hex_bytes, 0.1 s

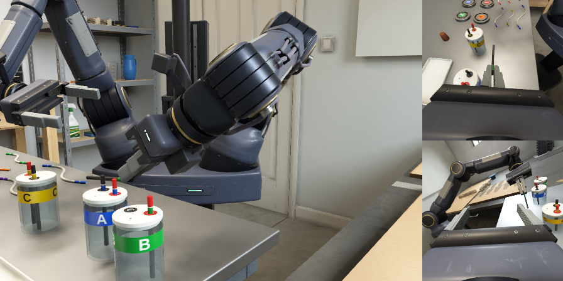R -254 74 706, 95 9 -30, -31 34 -89, 110. L -119 152 532, -70 60 39, 56 11 82, 4. Camera 1067, 0 19 98, 100 0 0

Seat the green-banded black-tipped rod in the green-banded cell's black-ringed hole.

8008008008008008000038647BE77C81C745895FFF
